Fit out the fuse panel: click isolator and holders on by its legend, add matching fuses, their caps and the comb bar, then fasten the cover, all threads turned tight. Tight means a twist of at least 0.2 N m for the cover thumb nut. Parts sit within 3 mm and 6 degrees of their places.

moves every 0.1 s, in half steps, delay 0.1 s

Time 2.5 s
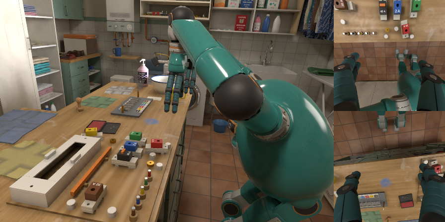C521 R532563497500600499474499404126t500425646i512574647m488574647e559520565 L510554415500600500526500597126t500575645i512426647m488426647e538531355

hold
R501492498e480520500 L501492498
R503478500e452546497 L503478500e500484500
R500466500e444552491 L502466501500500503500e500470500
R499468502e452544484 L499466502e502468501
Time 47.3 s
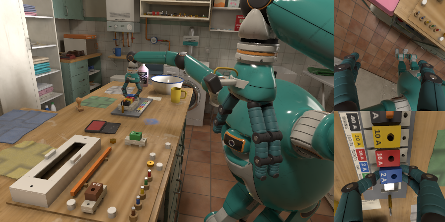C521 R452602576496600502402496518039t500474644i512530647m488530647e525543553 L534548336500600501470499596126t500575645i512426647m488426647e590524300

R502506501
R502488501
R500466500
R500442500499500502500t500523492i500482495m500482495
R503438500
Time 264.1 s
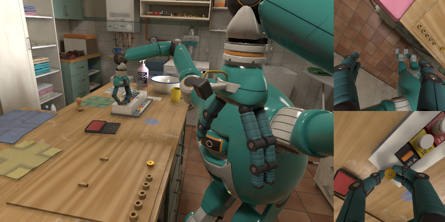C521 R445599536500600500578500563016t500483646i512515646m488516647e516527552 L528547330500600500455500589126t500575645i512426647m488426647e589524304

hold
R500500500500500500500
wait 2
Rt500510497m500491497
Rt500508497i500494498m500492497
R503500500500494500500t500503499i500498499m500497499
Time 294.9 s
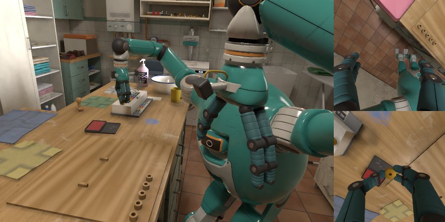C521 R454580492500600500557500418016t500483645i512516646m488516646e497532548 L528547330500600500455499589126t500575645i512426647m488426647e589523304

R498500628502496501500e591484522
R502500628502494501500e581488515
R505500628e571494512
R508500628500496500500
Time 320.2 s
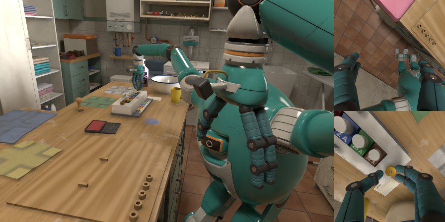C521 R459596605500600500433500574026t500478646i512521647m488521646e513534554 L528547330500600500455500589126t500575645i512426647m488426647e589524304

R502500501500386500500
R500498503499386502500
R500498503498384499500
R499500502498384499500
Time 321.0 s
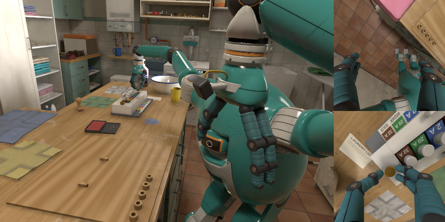C521 R459597606500600500435500424026t500478646i512521647m488521646e514538556 L528547330500600500455500589126t500575645i512426647m488426647e589524304

R497510500500384500500
R498510499500384500500
R498506499500384500500
R498504499500392500500m500503501
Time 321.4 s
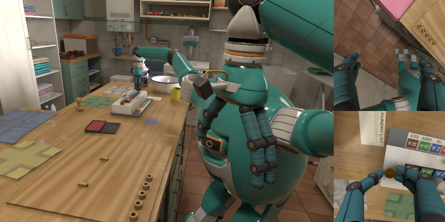C521 R459599606500600500515500401024t500478646i512521647m488518645e515540557 L528547330500600500455500589126t500575645i512426647m488426647e589524304

R498502499500432500500
R500500500
R500500500500496500500
hold
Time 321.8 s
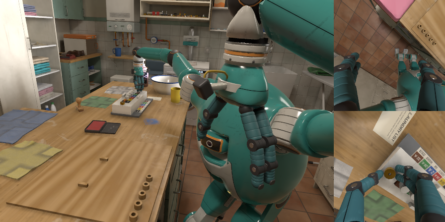C521 R459599606500600500553500415026t500478646i512521647m488521646e515541557 L528547330500600500455500589126t500575645i512426647m488426647e589524304

hold
R500500500500504500500t500505500i500496500m500496500
R500500500500506500500t500506500i500495500m500495500
R500500500500508500500t500506500
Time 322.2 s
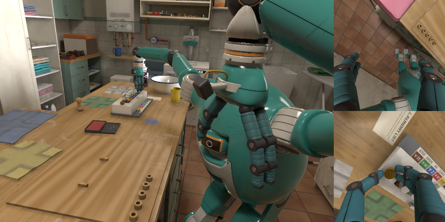C521 R459600606500600500552500414022t500480646i512519647m488519647e515541557 L528547330500600500455500589126t500575645i512426647m488426647e589524304

R500500500500514500500t500501499i500495500m500495500
R500500500500524500500t500500499i500500499m500495500
R500500500500540500500t500505498i500498499m500499499
R502500501500570500500t500510497i500496498m500497498
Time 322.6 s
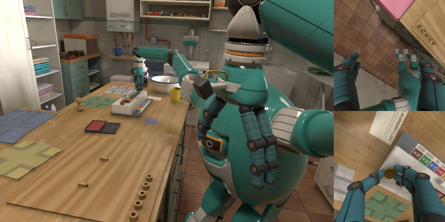C521 R459599606500600500539500408019t500480646i512517647m488516647e515541557 L528547330500600500455500589126t500575645i512426647m488426647e589524304

R502500501500596500500t500513496i500492498m500494497
R503500500500608500500
R501500498501612498500m500493498
R501500498500612500500i500492497
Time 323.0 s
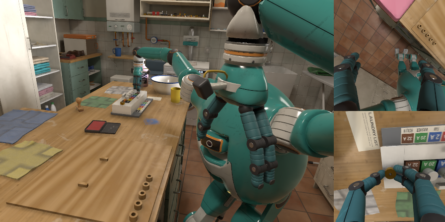C521 R459600606500600500470500404017t500483646i512517647m488516646e515540557 L528547330500600500455500589126t500575645i512426647m488426647e589524304

R501500498500612500500
R501500498500612500500
R501500498500612500500
R501500498500612500500
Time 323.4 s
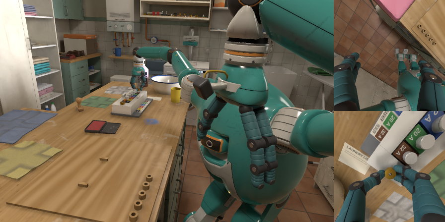C521 R459599606500600500410500457016t500483646i512517646m488516646e514538556 L528547330500600500455500589126t500575645i512426647m488426647e589524304

R500500497500612500500
R500500497501612498500
R500502497500612500500
R500502497500612500500
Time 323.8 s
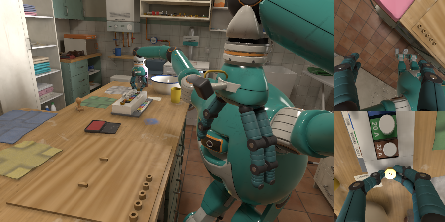C521 R460599606500600500407500537016t500483646i512517646m488516646e514536555 L528547330500600500455500589126t500575645i512426647m488426647e589524304

R500500497500612500500
R498502499501612498500
R498502499501612498500
R498502499500612500500
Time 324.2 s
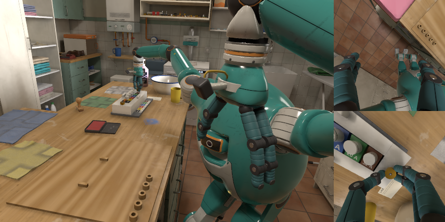C521 R459599605500600500464500593016t500483646i512517646m488516647e513534555 L528547330500600500455500589126t500575645i512426647m488426647e589524304

R498502499502612501500
R500502500500612500500
R500502500500612500500
R499504502501612498500
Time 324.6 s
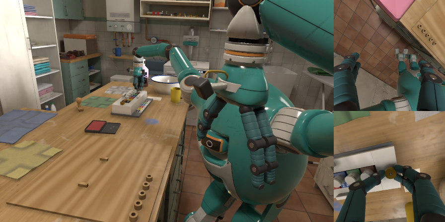C521 R459599605500600499544501590016t500484646i512518646m488516647e512533554 L528547330500600500455500589126t500575645i512426647m488426647e589524304

R499504502501612498500
R500504500500612500500
R502504501500612500500
R502504501501612498500
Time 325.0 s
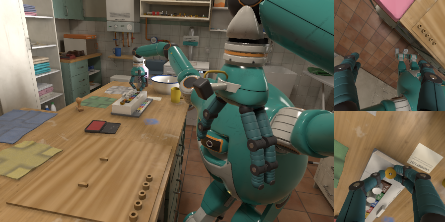C521 R458599605499600500596501528016t500484646i512518646m488516647e510531552 L528547330500600500455500589126t500575645i512426647m488426647e589524304

R502504501501604498500
R502506501500566497500
R503506500498524499500
hold
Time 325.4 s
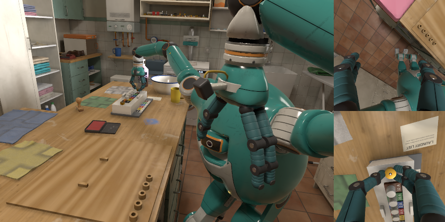C521 R458599606499600500595501469016t500484645i512518646m488516647e508530551 L528547330500600500455500589126t500575645i512426647m488426647e589524304

Rm500492497
R500500500500500500500
hold
hold
